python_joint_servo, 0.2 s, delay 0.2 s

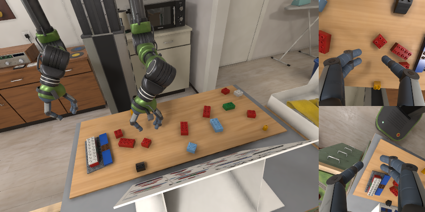R joints -26 -12 118 -39 -94 -110, 396 -144 123, 0 0 -100, -63 78 0, 37, tips 0 -28 146, 12 26 146, -12 27 147. L joints 7 6 93 41 -95 97, 508 199 85, 0 -1 -100, 15 -99 1, 45, tips 0 31 145, 12 -31 147, -12 -31 147. Torso joints 771. Camera 941 231 547, -76 4 -64, 13 99 -9
right.servo_j([-0.453, -0.204, 2.055, -0.678, -1.647, -1.920])
right.gripper.move(0.037)
right.move_thumb(0.000, -0.028, 0.146)
right.move_index(0.012, 0.026, 0.146)
right.move_middle(-0.012, 0.027, 0.147)
left.servo_j([0.119, 0.098, 1.625, 0.711, -1.666, 1.693])
left.gripper.move(0.045)
left.move_thumb(0.000, 0.031, 0.145)
left.move_index(0.012, -0.031, 0.147)
left.move_middle(-0.012, -0.031, 0.147)
torso.move(0.771)

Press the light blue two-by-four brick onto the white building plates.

right.move_index(0.012, 0.026, 0.147)
left.servo_j([0.368, 0.174, 1.526, 0.698, -1.828, 1.465])
left.gripper.move(0.036)
left.move_thumb(0.000, 0.029, 0.146)
left.move_index(0.012, -0.028, 0.147)
left.move_middle(-0.012, -0.028, 0.147)
